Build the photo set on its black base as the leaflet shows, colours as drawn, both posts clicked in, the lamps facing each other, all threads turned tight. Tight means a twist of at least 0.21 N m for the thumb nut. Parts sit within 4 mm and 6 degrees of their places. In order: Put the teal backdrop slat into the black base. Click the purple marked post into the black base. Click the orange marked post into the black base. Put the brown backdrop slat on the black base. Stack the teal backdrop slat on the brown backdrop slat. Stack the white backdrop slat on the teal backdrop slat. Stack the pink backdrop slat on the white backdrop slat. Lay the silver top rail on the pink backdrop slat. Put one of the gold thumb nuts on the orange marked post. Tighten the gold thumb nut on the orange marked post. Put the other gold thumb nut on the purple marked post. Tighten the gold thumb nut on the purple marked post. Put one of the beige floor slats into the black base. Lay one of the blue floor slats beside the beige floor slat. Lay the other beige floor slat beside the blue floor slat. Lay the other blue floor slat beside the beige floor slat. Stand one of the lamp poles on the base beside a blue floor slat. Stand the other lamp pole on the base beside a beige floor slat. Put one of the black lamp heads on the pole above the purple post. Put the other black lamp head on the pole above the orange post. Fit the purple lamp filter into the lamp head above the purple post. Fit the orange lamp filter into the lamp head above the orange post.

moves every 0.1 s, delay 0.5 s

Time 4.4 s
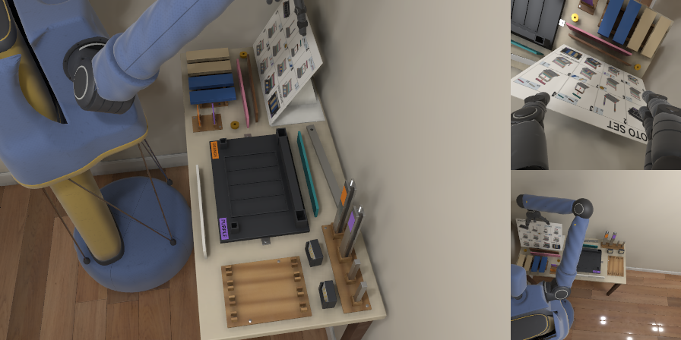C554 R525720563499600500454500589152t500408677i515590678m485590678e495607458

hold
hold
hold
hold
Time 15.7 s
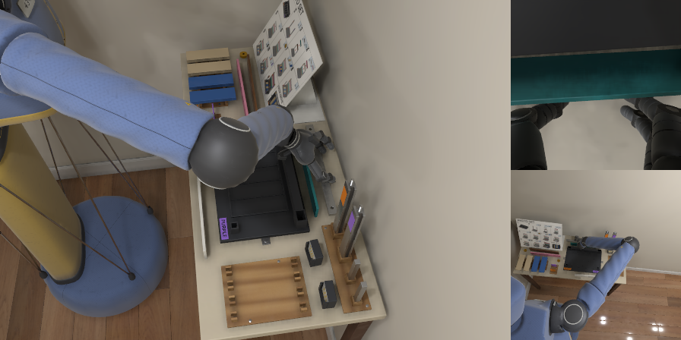C554 R555790468566575510496491599090t500443676i515555678m485555678e482652373

R500496501
hold
hold
hold
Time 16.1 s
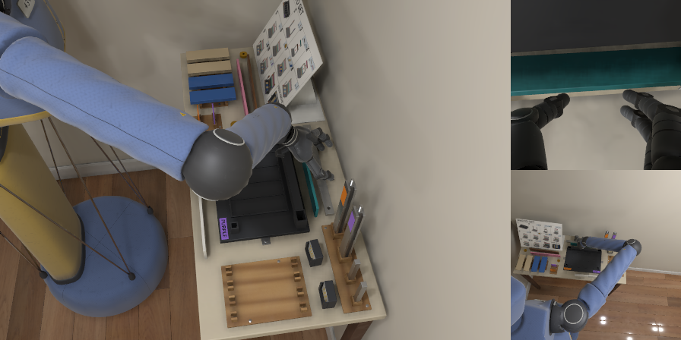C554 R554786468566575510496490599090t500443677i515555678m485555678e479653369

hold
hold
R499497500
hold
hold
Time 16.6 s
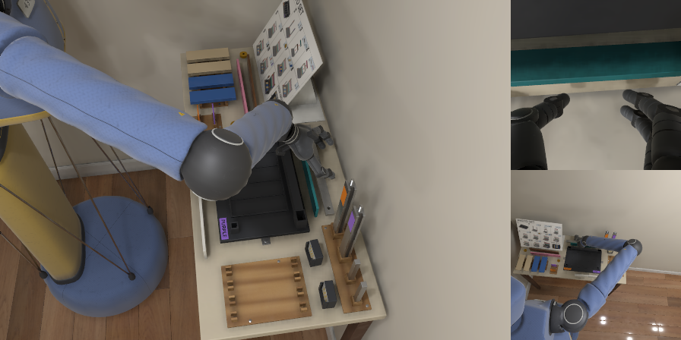C554 R554784468566575510496490599090t500443677i515555678m485555678e479652369

hold
R499490502503505505500t500508499i500491500m500491500
R499482502506511510500t500511499i500488500m500488500
R499475500510517516500t500511499i500488500m500488500e502490503
R499471499512523521500t500512500i500488500m500488500e505486507
R496470498512528525500t500512500i500488500m500488500e507487511
R491474497510531526500t500511500i500488500m500488500
